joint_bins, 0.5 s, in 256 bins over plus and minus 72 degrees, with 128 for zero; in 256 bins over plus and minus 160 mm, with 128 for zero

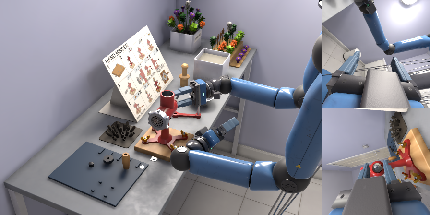R joints 7 0 88 87 -57 5, 571 -87 157, 64 77 -7, -11 0 -99, 42. L joints 1 -2 87 88 -112 -37, 341 13 157, -35 -94 0, -49 18 85, 94. Torso joints 769. Base. Camera 132 1007 901, 35 -76 -55, -90 -43 1

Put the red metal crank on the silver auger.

137 124 139 105 132 162 117 128 128 128 128 128 128 254 128 128 128 128
